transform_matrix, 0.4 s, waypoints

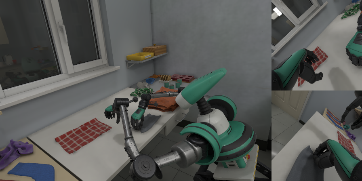R 576 117 792, 0 4 -100, 7 100 4, 2, tips 17 43 120, 20 59 124, 4 61 124, -13 58 122, -27 60 109. L 633 274 929, 23 -7 -97, -92 30 -24, 43, tips 15 -18 124, 21 -76 125, 4 -76 125, -13 -77 121, -28 -79 109. Base. Camera -68 879 1442, 61 -72 -35, -78 -62 -9
right matrix: -0.998 0.070 -0.004 0.576 0.070 0.997 0.044 0.117 0.007 0.044 -0.999 0.792; gripper: 0.002; thumb: 0.017 0.043 0.120; index: 0.020 0.059 0.124; middle: 0.004 0.061 0.124; ring: -0.013 0.058 0.122; little: -0.027 0.060 0.109
left matrix: -0.306 -0.925 0.227 0.633 -0.952 0.299 -0.066 0.274 -0.007 -0.236 -0.972 0.929; gripper: 0.043; thumb: 0.015 -0.018 0.124; index: 0.021 -0.076 0.125; middle: 0.004 -0.076 0.125; ring: -0.013 -0.077 0.121; little: -0.028 -0.079 0.109
base: 0.000 0.000 0.000

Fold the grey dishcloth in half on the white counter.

right matrix: -0.998 0.070 -0.001 0.576 0.070 0.995 0.070 0.111 0.006 0.070 -0.998 0.787; gripper: 0.000; thumb: 0.018 0.059 0.113; index: 0.020 0.046 0.120; middle: 0.004 0.055 0.122; ring: -0.013 0.056 0.122; little: -0.027 0.058 0.109
left matrix: -0.306 -0.925 0.226 0.634 -0.952 0.299 -0.066 0.274 -0.007 -0.235 -0.972 0.929; index: 0.021 -0.075 0.125; middle: 0.004 -0.075 0.125; ring: -0.013 -0.076 0.121
